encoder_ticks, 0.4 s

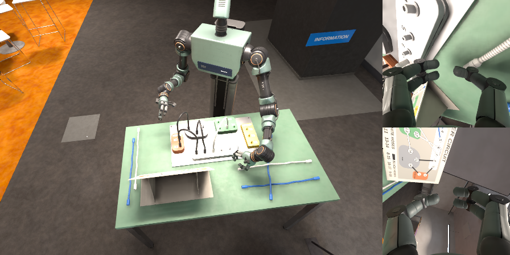R joints -14 11 129 51 -31 -59, 533 -161 284, 90 44 -1, -17 36 92, 23, tips 0 -20 129, 12 19 131, -12 20 131. L joints 19 28 74 60 -100 -114, 496 314 45, -3 -55 -84, 36 77 -52, 23, tips 0 21 130, 12 -20 131, -12 -19 131. Torso joints 750. Base. Camera 1161 375 1188, -54 -30 -78, -44 90 -4
1887,2170,3512,2629,1701,1375,23,0,-20,129,12,19,131,-12,20,131,2263,2367,2893,2728,910,746,23,0,21,130,12,-20,131,-12,-19,131,750,0,0,2048

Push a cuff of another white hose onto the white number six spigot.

1887,2170,3512,2629,1701,1375,23,0,-20,129,12,19,131,-12,20,131,2239,2389,2940,2701,946,572,23,0,21,130,12,-20,131,-12,-20,131,750,0,0,2048
